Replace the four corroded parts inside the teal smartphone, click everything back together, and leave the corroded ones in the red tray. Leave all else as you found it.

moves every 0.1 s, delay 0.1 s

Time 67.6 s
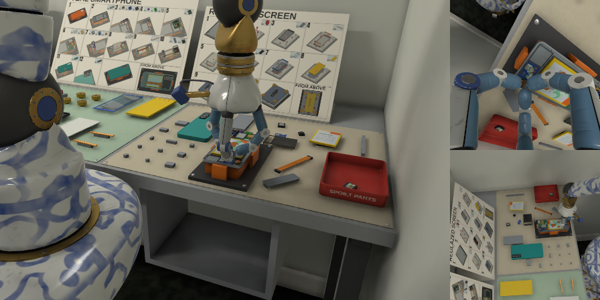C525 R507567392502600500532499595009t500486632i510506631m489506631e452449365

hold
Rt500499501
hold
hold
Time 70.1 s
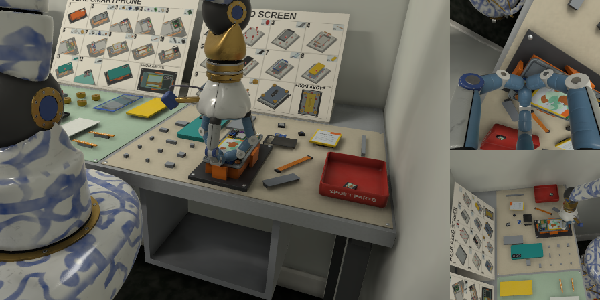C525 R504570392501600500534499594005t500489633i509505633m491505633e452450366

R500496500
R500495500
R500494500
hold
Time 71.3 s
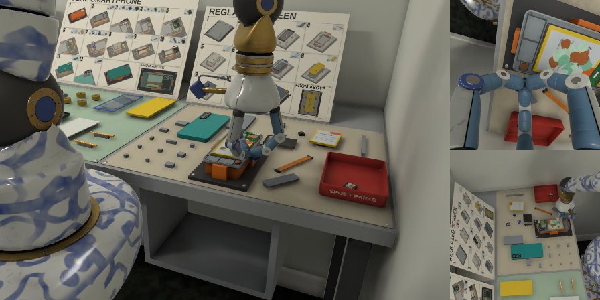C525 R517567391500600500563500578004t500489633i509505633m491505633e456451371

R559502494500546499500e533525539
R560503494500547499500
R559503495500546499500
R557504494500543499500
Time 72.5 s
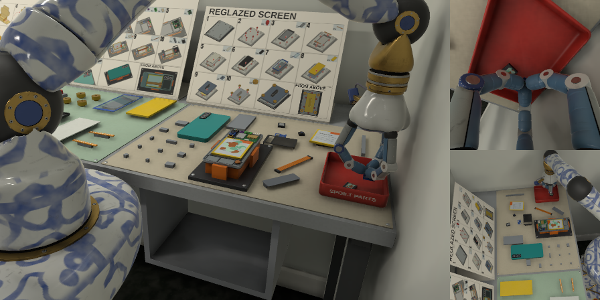C525 R567571386501600499594499465004t500489633i509505633m491505633e491480394

hold
R500502500501500502500
R500505499501501502500
R500506498500502502500
R500506499
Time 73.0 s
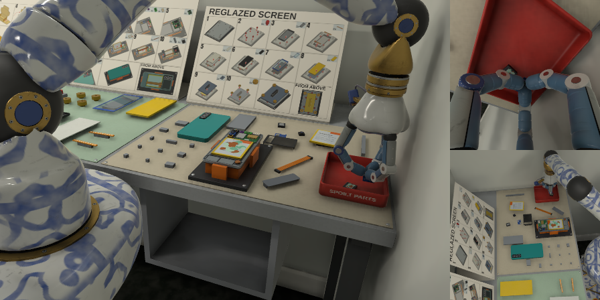C525 R567572385501600499593499463004t500489633i509505633m491505633e491480394

R500507499501500502500
R500507500
R500506500
R500506500
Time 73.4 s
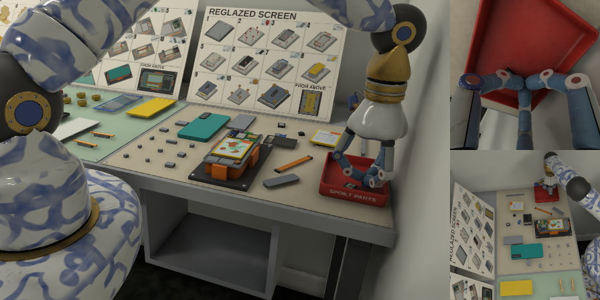C525 R567575385501600499593499463004t500489633i509505633m491505633e492481394

R500506499
R501505499
R501504500
R500500500500500500500
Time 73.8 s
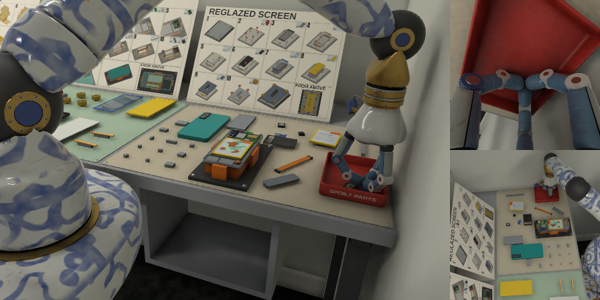C525 R567577385501600499593499463004t500489633i509505633m491505633e492482394

R500499500500500501500
hold
hold
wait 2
R500500499501499502500i496498498m504498497
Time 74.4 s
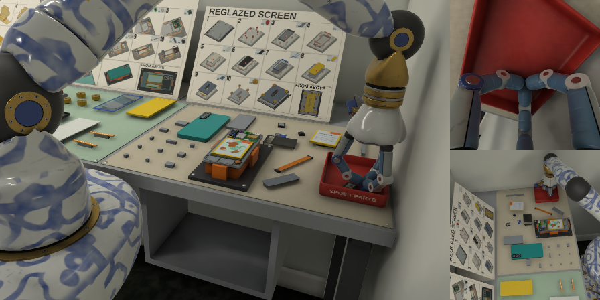C525 R567577385502600499593498462004t500489633i509505633m491505633e492482394

Rt500501499i498499499m502499499
Rt500499500i501500500m499500500
Ri501501500m499501500
Rt500498500i502501500m498501500
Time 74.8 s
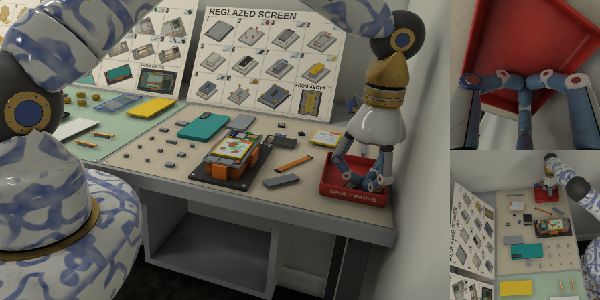C525 R567577385501600500593499463005t500489633i509505633m491505633e492482394

Rt500498500i502502500
Rm498501500
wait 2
R501498500
R501496500
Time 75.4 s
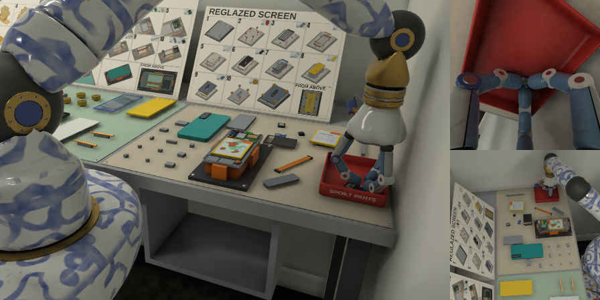C525 R567577385501600500593499463010t500487633i511507633m489506633e492482394

R501493499
R501491499
R501492499
hold
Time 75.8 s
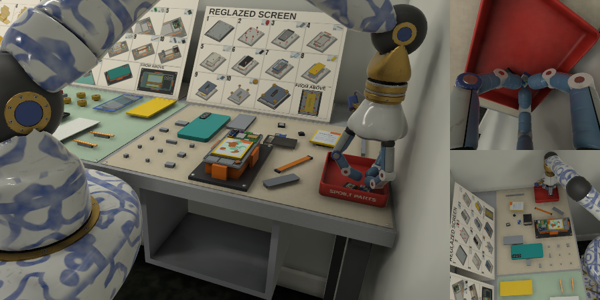C525 R567574385501600500593499463010t500487633i511507633m489506633e492481394

hold
R497496503t500501500m501500500
R491493507501498501500
R482491513501495501500
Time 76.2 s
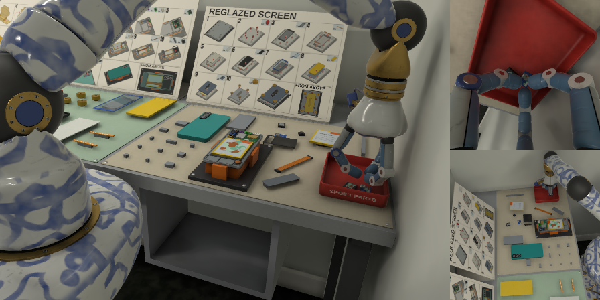C525 R566573386501600500593499463010t500487633i511507633m489507633e491480394

R473492519500493501500i499499500
R466492525500490501500
R461492529500488501500
R456493532500486500500e463482504
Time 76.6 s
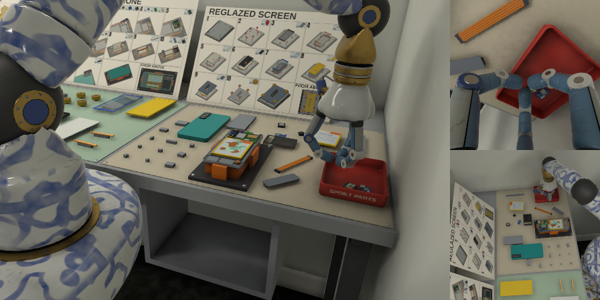C525 R553569395500600501597500475008t500488633i511506633m489506633e482473395

R453493533500485500500
R453493534500486501500
R453494534500486501500
R456495533500487501500
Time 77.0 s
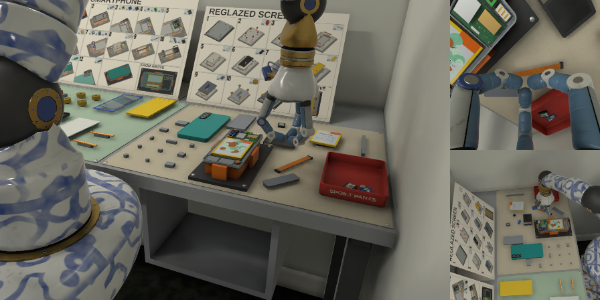C525 R533567410501600501600499497008t500488633i510506633m489506633e465465395

R459496530500488501500
R464497526500490501500
R470498522501492501500e482496499
R479499516501495500500e488498501
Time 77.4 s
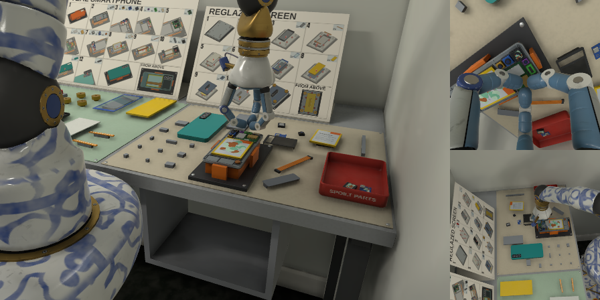C525 R515565423500600501599500514008t500488633i510506633m489506633e454460393

R487501509500498500500
R494501504
hold
hold
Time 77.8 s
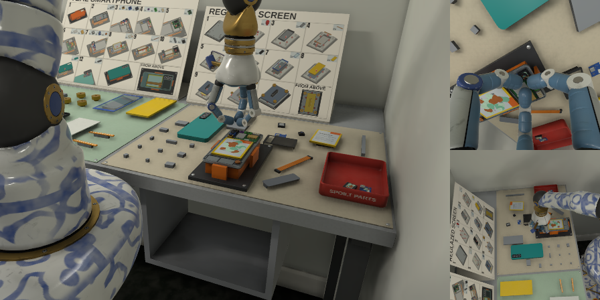C525 R510565427500600501598499517008t500488633i510506633m489506633e450460393

hold
R499501500499500500500
R499504500
R499508500
R500510499
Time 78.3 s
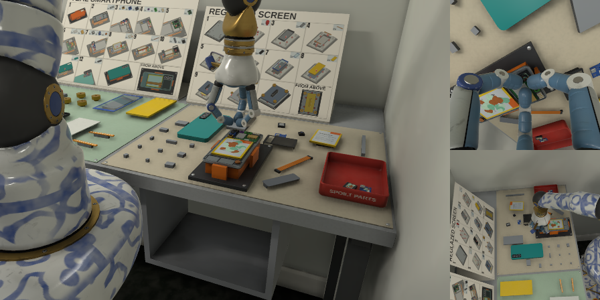C525 R510566427500600500598500517008t500488633i510506633m489506633e450460394

R500508499
R500504500
R500502500
R500502500t500503500i497499500m502498500
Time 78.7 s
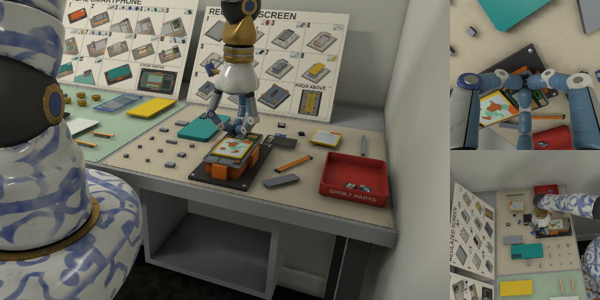C525 R510569427500600500598500517008t500488633i510506633m489506633e450461395

Rt500505500i496498500m504497500
Ri496498500
Rt500499500i501500500m504498500
Rt500501499i498498498m502499498
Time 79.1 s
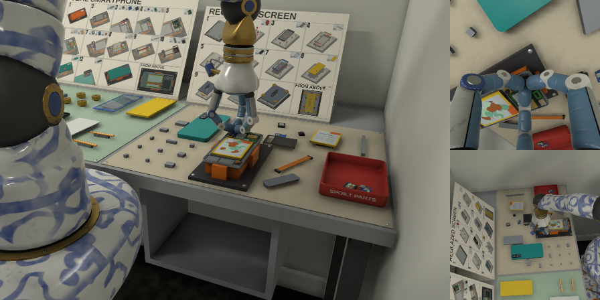C525 R510569427500600501598499517004t500491633i509506633m491505633e450461395

Rt500503497i495497496m505497496
Rm504498497
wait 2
R500500500
R500499500
R500497500
R500495500
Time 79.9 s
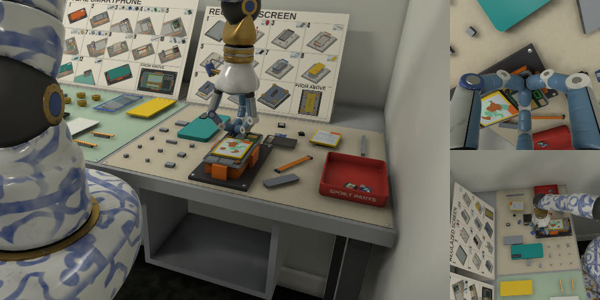C525 R510569427500600500598500517004t500490632i509505633m492505633e450461395

R500494500
R500495500
R500497500
hold
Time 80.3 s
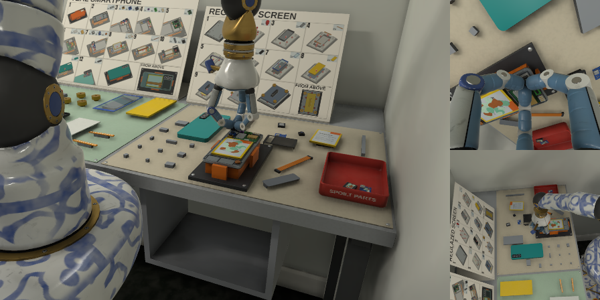C525 R510567427500600501598500517004t500490632i509505633m492505633e450460394

hold
R505497497500503500500
R511494492500508500500
R519494484499518500500
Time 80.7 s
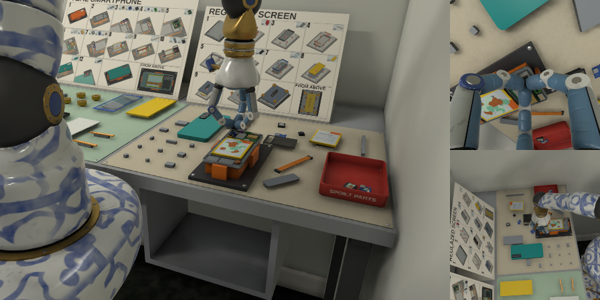C525 R511566426500600500599499516004t500490632i509505633m492505633e450460394

R527495478499527500500
R536496472500536500500
R541498467500542500500
R544500464500546500500e524517515
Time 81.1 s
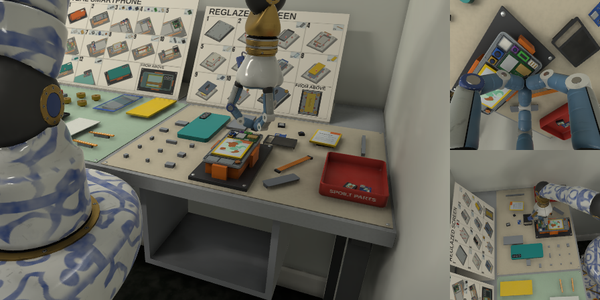C525 R522564417500600500597500476004t500490632i509505633m492505633e455462395

R546501464499548499500
R545503465499546499500
R543506466500543499500
R537508470500536499500
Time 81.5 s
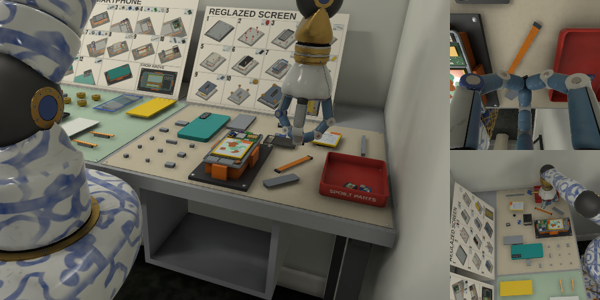C525 R542565401499600499558500418004t500490632i509505633m492505633e468471401

R531510475500529499500
R520511484500518499500
R511510492500508499500
R504506497500503499500
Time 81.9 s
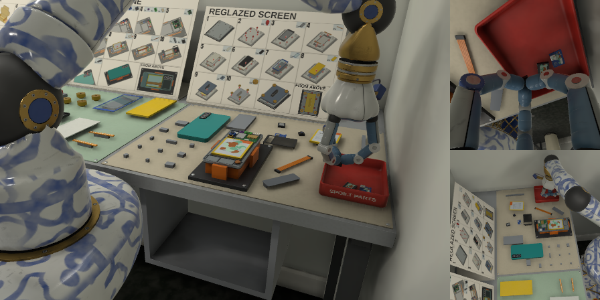C525 R556569390499600500517500401004t500490632i509505633m492505633e481479402

R501502499
hold
hold
R500501500500499500500
